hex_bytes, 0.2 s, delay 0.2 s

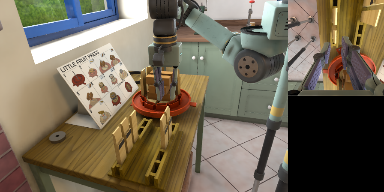R 48 279 557, 0 100 0, -94 0 33, 23. Base. Camera 1259, -3 46 89, 100 7 0

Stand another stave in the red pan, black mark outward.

8087FD8057FF7F5806CE0800800800
